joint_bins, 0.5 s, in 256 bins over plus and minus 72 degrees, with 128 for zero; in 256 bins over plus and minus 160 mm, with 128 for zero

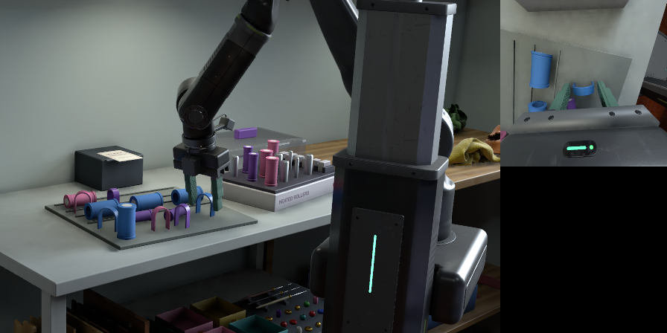R joints -100 45 103 -19 38 126, 90 434 37, 21 -4 -98, -18 -98 0, 52. Torso joints 417. Base. Camera -1404 -274 514, 90 37 -23, 39 -92 6

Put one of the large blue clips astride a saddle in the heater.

128 125 128 129 131 126 1 128 128 128 128
